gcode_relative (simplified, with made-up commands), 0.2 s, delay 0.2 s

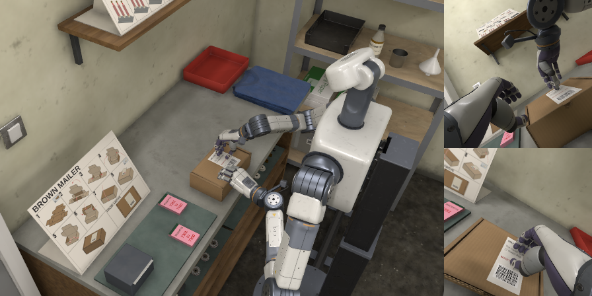R 486 -49 110, 9 16 -98, 100 -4 8, 21, tips 14 30 124, 21 66 126, 4 66 125, -12 67 122, -27 69 109. L 397 75 137, 74 -20 -64, -63 10 -77, 40, tips 15 -19 124, 21 -74 125, 4 -74 125, -12 -75 122, -28 -77 110. Base. Camera -51 1076 1346, 31 -65 -69, -88 -48 5

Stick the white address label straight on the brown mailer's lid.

T1 G91 G1 X-4.0 Y0.4 Z-8.6 A0.0 B0.0 C0.0 S23.1
T2 G91 G1 X10.8 Y16.5 Z2.9 A-1.2 B2.6 C-1.2 S47.0
